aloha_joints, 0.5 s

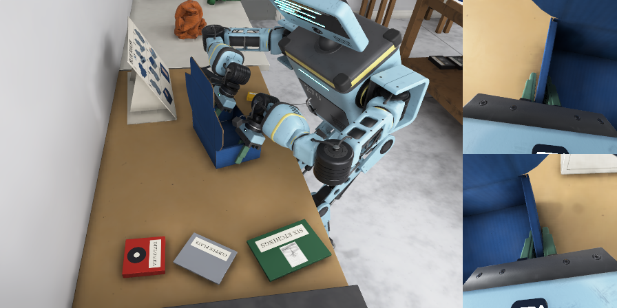R joints 116 46 -89 131 56 -95 89, 480 -193 26, 46 -12 -88, -10 -99 8, 13. L joints 117 23 -89 117 55 -94 83, 506 54 26, 48 3 -87, -13 -99 -10, 16. Torso joints 306. Base. Camera 992 829 841, -39 -65 -66, -87 49 3
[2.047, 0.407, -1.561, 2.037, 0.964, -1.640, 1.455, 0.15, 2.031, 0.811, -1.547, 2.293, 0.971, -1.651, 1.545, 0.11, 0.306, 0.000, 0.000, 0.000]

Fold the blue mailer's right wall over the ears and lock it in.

[2.036, 0.398, -1.586, 2.035, 0.921, -1.636, 1.474, 0.15, 2.009, 0.789, -1.592, 2.283, 0.892, -1.665, 1.565, 0.20, 0.305, 0.000, 0.000, 0.000]
